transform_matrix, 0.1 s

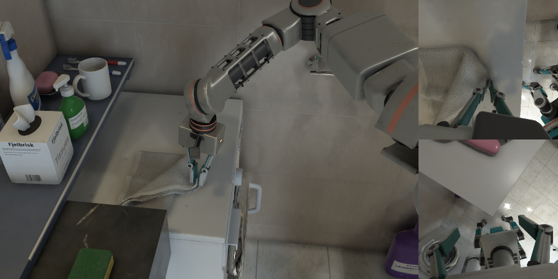R 495 19 899, 0 0 -100, 0 -100 0, 144. L -147 662 774, -5 8 -100, 50 -86 -9, 12. Camera -626 -19 1596, 46 61 -64, 79 -61 -1
right matrix: 1.000 -0.001 -0.001 0.495 -0.001 -1.000 0.000 0.019 -0.001 0.000 -1.000 0.899; gripper: 0.144
left matrix: 0.866 0.497 -0.048 -0.147 0.500 -0.863 0.077 0.662 -0.003 -0.091 -0.996 0.774; gripper: 0.012

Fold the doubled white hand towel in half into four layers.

left matrix: 0.866 0.497 -0.049 -0.150 0.500 -0.863 0.078 0.668 -0.004 -0.092 -0.996 0.774; gripper: 0.006
